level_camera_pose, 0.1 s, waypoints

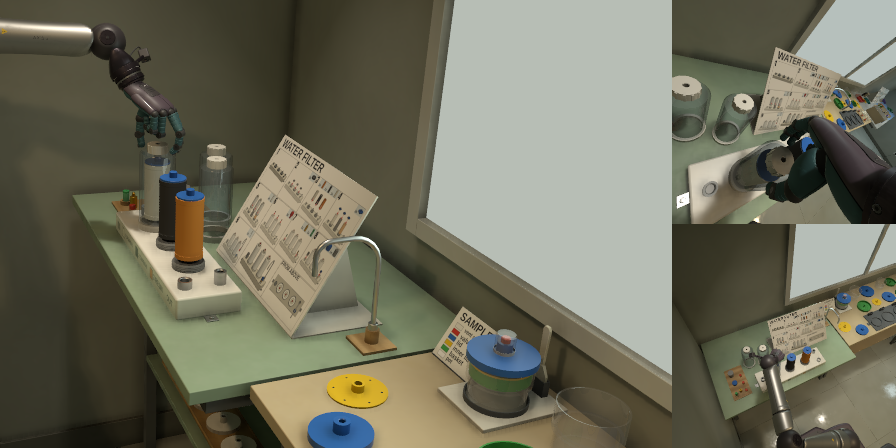R -340 510 1759, 1 100 0, 94 0 -33, 66, tips 14 6 124, 24 87 125, 6 87 125, -10 41 63, -22 40 56. Base. Camera 744, 3 35 94, 100 -8 0
R415628690501600500594500467066t500500500i500500500m500500500r500500500l500500500 B500500500

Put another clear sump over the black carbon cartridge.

R415625690500600500594500466066i501500500m500501500r500500502l500500502
